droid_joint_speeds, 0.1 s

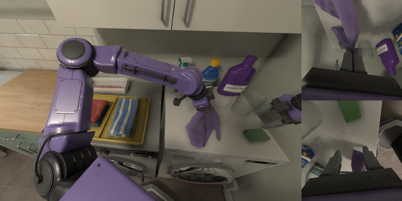R joints 123 39 55 75 -23 -90 -65, 603 -228 179, 6 27 -96, -89 -43 -18, 56. L joints 130 33 62 111 -65 -44 18, 521 -9 204, 42 -50 -76, 88 42 20, 6. Torso joints 707. Base. Head 32 46. Camera 119 43 574, 59 37 -72, 53 -85 0

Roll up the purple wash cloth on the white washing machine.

[0.01, -0.01, 0.00, -0.02, 0.02, -0.02, 0.01, 0.40, -0.33, 0.01, 0.01, -0.31, 0.07, -0.04, -0.35, 0.92, -0.008, 0.000, 0.000, 0.00, 0.00, 0.00]
